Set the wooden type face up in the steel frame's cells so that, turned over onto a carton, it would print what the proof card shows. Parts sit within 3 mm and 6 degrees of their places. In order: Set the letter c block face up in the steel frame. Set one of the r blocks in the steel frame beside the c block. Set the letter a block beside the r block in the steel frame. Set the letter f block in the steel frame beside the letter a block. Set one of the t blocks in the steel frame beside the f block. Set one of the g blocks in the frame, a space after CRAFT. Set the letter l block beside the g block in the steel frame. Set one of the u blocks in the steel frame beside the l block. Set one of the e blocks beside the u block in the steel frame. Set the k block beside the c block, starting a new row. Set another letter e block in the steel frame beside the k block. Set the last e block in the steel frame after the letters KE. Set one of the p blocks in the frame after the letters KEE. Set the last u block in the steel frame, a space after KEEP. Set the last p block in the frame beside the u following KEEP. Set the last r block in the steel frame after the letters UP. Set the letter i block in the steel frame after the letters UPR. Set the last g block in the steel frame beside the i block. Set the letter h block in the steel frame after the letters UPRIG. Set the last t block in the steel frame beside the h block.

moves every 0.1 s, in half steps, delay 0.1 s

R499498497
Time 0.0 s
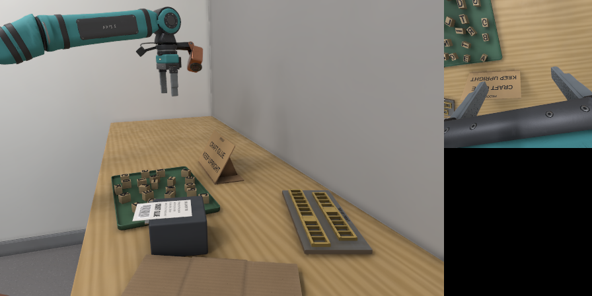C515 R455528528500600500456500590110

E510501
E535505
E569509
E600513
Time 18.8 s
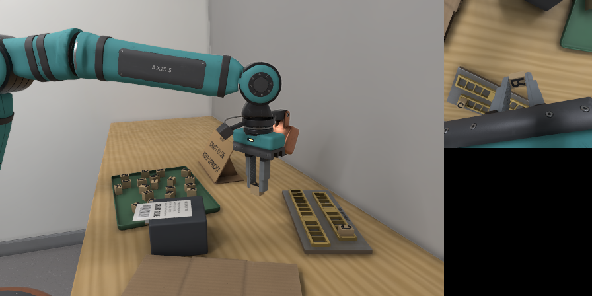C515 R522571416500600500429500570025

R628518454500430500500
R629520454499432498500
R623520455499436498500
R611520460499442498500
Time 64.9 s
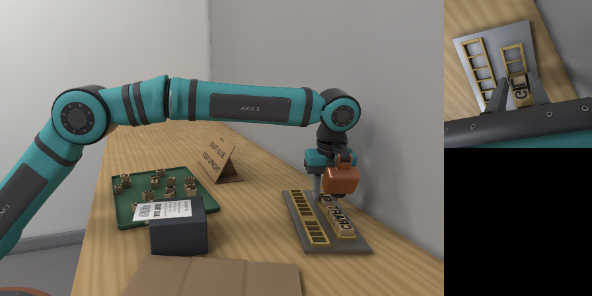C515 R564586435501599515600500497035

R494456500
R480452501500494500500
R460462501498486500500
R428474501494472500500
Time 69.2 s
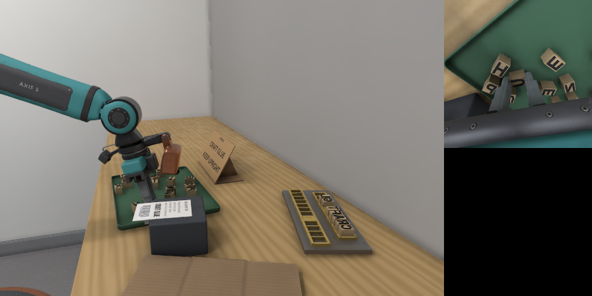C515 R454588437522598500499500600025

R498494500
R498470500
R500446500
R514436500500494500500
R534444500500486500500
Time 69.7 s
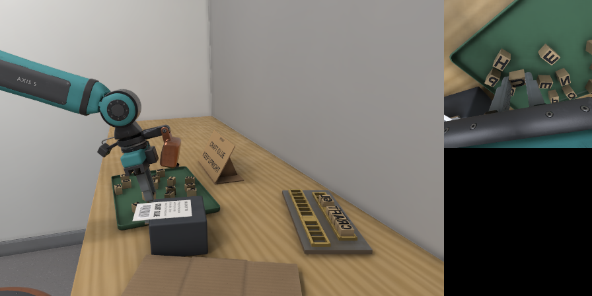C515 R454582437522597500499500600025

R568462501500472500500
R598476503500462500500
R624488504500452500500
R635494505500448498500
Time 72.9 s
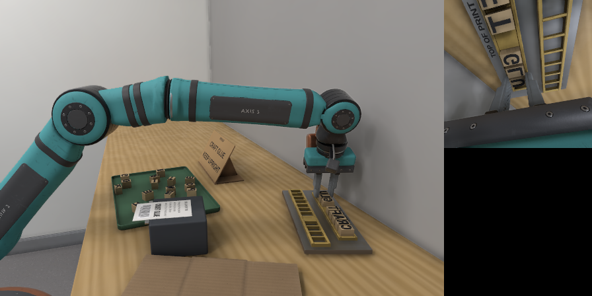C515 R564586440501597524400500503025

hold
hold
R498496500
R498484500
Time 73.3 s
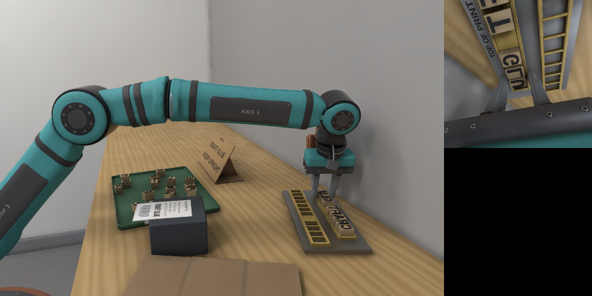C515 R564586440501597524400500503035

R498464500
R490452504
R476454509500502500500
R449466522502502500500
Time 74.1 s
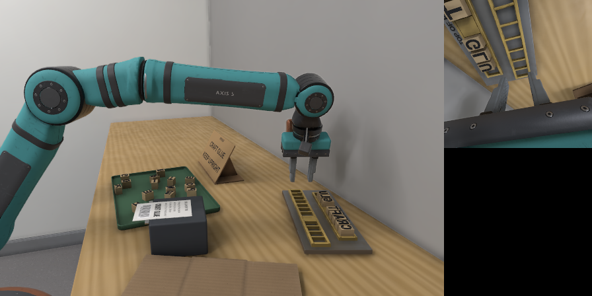C515 R551577445501597526400500505035

R369492554506504500500
R369490554506504500500
R369490553504504500500
R368488554504504500500
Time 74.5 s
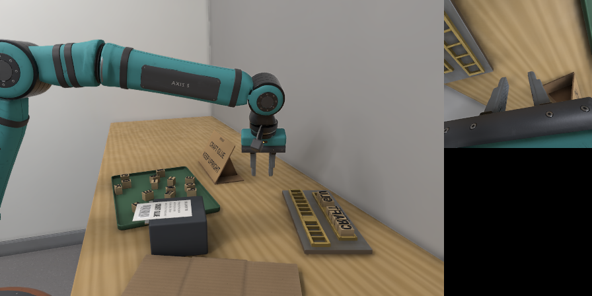C515 R526576455502596529400500508035

R368488555506504499500
R368492554506504499500
R369500553506506501500
R373510552
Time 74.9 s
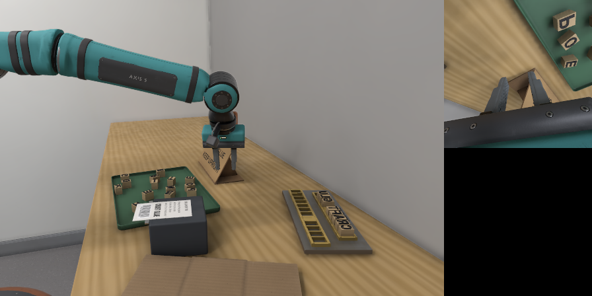C515 R499575467504595532401501511035

R381522550504504502500
R400530541504502499500
R429534529504502499500
R458528516
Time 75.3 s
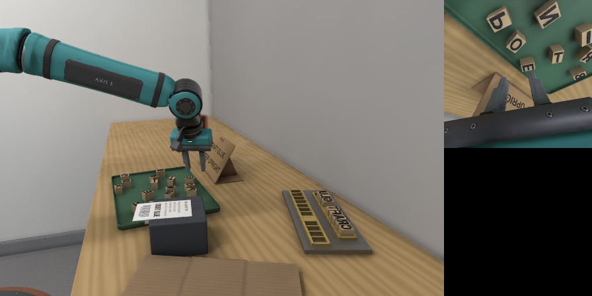C515 R480579475505594534401500513035

hold
R494502501
hold
hold
R498510500
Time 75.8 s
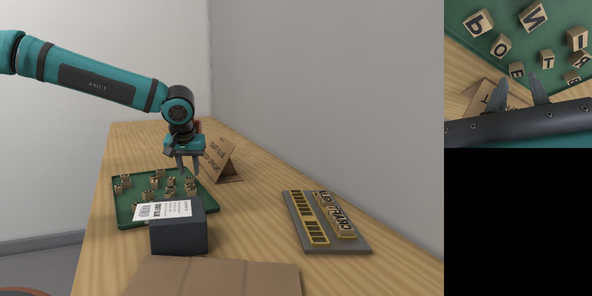C515 R474583477505593535401500514035

R498522498
R498526498500498500500
R498520498
R498510500
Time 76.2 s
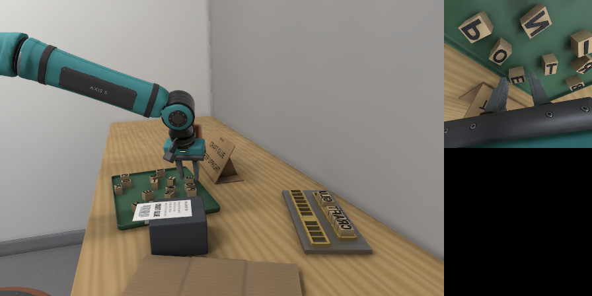C515 R474586477505593535401500513035

R498504500500500500465
R498498500
hold
hold
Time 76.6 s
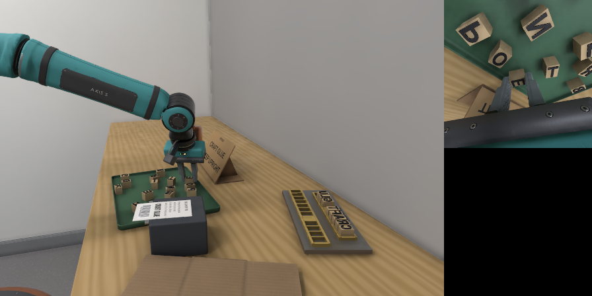C515 R474588477504593535401500513025

R498494500
R498470500
R500446500
R511436494
R531444488
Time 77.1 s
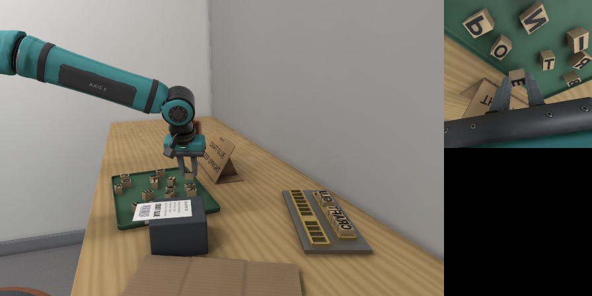C515 R475581477504593535401500513025

R562462478500498500500
R591476468
R612488461500496500500
R624494457
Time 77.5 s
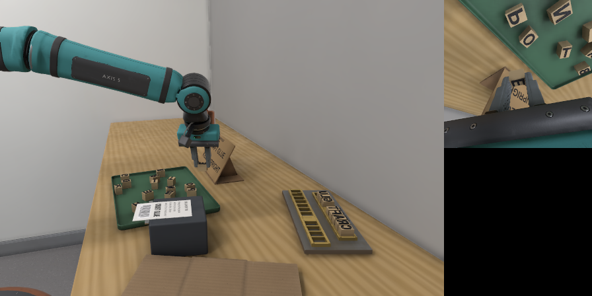C515 R488575472504593535401500512025

R628496455500496498500
R626498454500496498500
R626498455500496498500
R626498456500496500500
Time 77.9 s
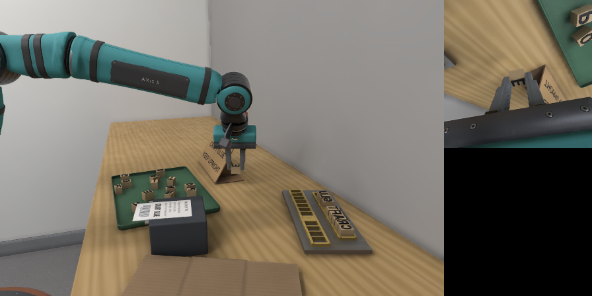C515 R512575464503593536400500509025

R627498455500496500500
R627498456
R627500457500496498500
R625502455
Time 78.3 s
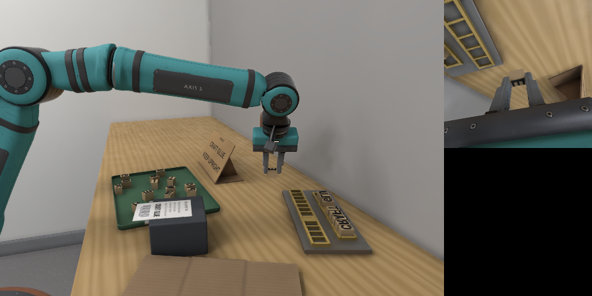C515 R537575455502593536400499507025

R620506458500496498500
R608508462
R581510472500498498500
R553512484
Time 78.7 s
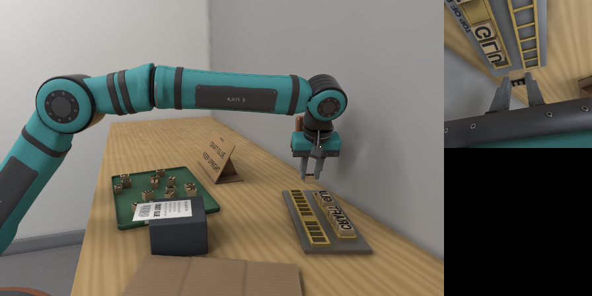C515 R559576447501593536400500504025

R524506493
hold
hold
hold
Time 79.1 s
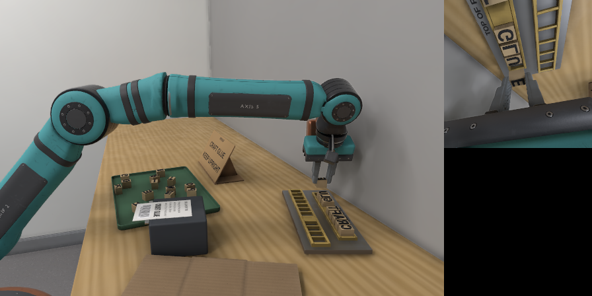C515 R564578445502593536400500504025

R498496500
R498500500
R498512500500498500500
R498526500
R498532500
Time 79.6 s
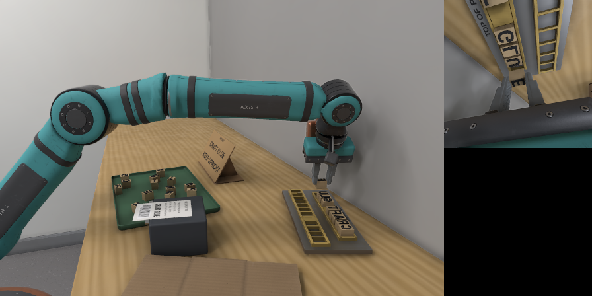C515 R564580445501593536400500503025

R498530500
R498518500500500500500
R496512500
hold
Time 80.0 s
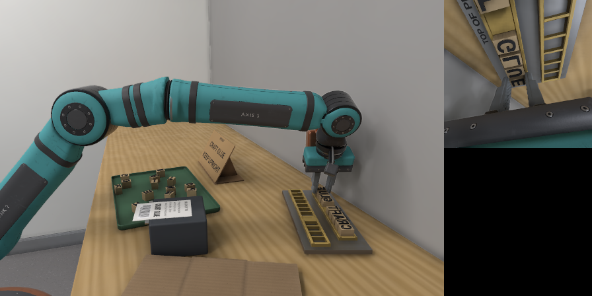C515 R564585445501593536400500503025

R498500500500500500510
hold
hold
R496494502
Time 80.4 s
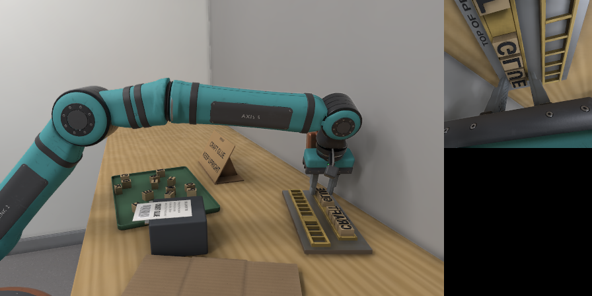C515 R564586445501593536400500503035

R496492502
R496474502
R496456500
R482452503498504500500
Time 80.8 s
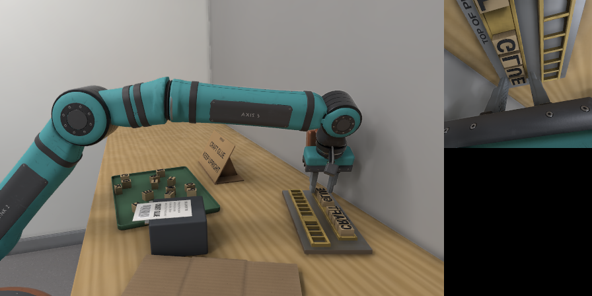C515 R564584445501593536400500503035

R464460505496508500500
R428472511494516500500
R398482512492522500500
R373488517492528501500
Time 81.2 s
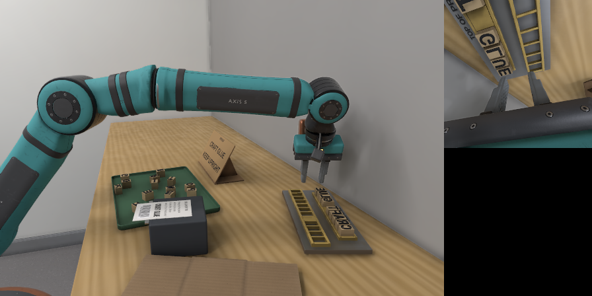C515 R556578446503594533401499510035

R363494517490532501500
R357498517488532502500
R356498517488532503500
R356496519488532503500
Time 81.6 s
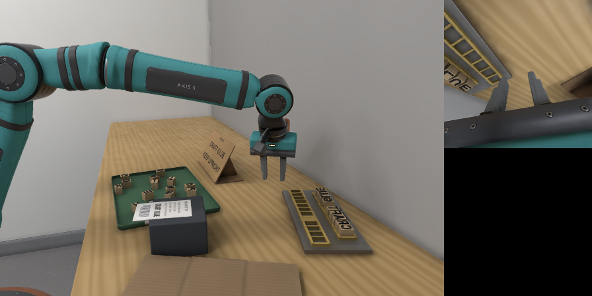C515 R530577449508596526405500530035

R356496518491532505500
R355496516492532506500
R356498518492532506500
R355498517489532506500
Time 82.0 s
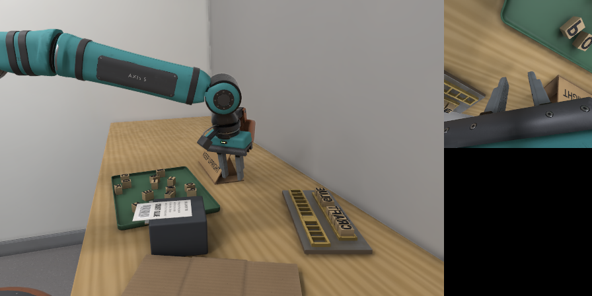C515 R503577452510598518413500550035

R354498519490532506500
R354496518491532508500
R355496518492532509500
R354498518492530509500
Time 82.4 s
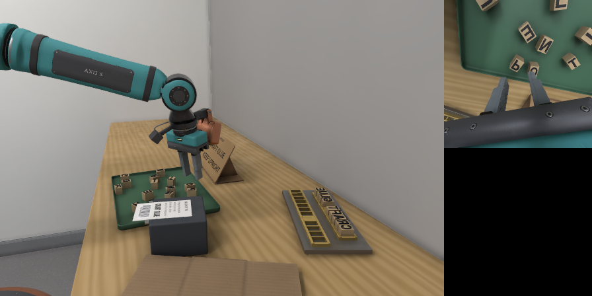C515 R476577456509599510426500567035

R354498518493530510500
R353502519495532509500
R355506519495532509500
R361514517496530509500
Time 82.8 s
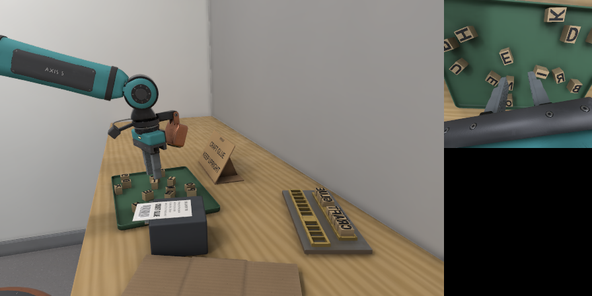C515 R448578459506600504442500581035

R375518517496528509500
R404524512496520507500
R436524508497514505500
R469516504
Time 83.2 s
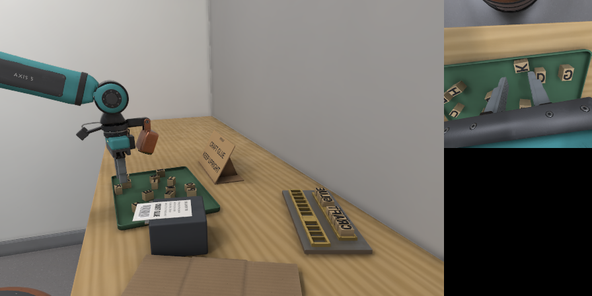C515 R427582462502600500456501590035

R488506503
hold
hold
hold
R498510499
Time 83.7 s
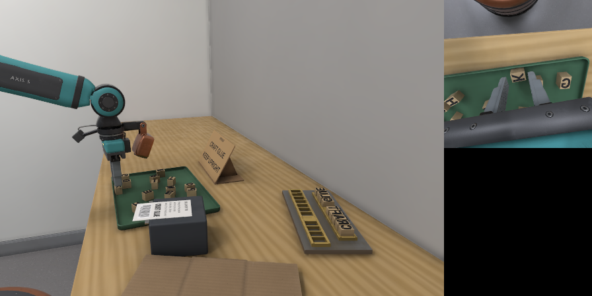C515 R424583463500600500457500590035

R498522499
R498526499
R498520499
R498510499
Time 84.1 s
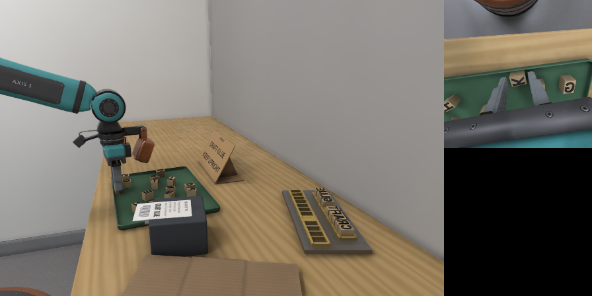C515 R424587462500600500457500590035

R498502499500500500465
hold
hold
hold
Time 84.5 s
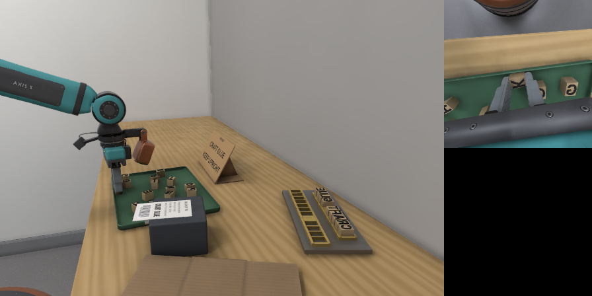C515 R424588462500600500457500590025

R500494500
R500472500
R501446498500502500500
R512436494500508500500
R532444488500514500500
